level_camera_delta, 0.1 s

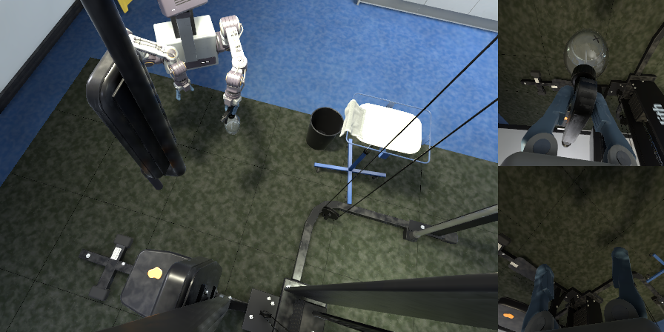R -299 1209 942, 0 100 0, 72 0 69, 72. L -53 1130 787, -11 97 -21, 87 0 -49, 19. Base. Camera 1526, 3 92 40, 100 -3 0

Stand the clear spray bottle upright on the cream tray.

R500500500 L500499500500500500481 B508504506
